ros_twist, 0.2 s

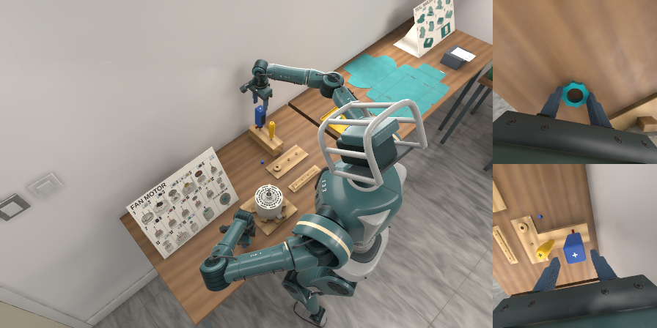R 605 -318 1032, 1 1 -100, 96 -27 0, 58. L 348 202 796, 0 1 -100, 46 -89 0, 45. Base. Camera -11 625 2147, 35 -46 -82, -83 -56 -4

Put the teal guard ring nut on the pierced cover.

right_twist: {linear: {x: 0.000, y: 0.000, z: 0.000}, angular: {x: 0.00, y: 0.00, z: 0.00}}
right_gripper: {position: 0.058}
left_twist: {linear: {x: 0.000, y: 0.000, z: 0.045}, angular: {x: 0.00, y: 0.00, z: 0.00}}
left_gripper: {position: 0.035}
cmd_vel: {linear: {x: 0.000, y: 0.000}, angular: {z: 0.00}}
